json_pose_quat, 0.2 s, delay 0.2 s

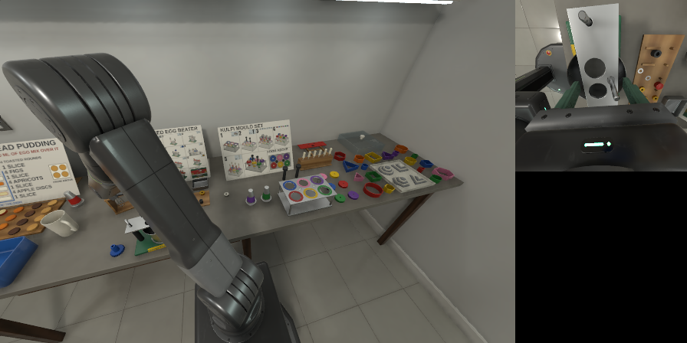R 405 247 118, -1 0 -100, 100 9 -1, 80. Base. Camera -87 -21 685, 74 -20 -65, -27 -96 0
{"arm": {"position": [0.405, 0.247, 0.118], "rotation": [0.001, -0.676, -0.737, 0.003], "gripper": 0.080}, "base": [0.000, 0.000, 0.000]}

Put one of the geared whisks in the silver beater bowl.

{"arm": {"position": [0.405, 0.249, 0.137], "rotation": [0.003, -0.680, -0.733, 0.001]}}
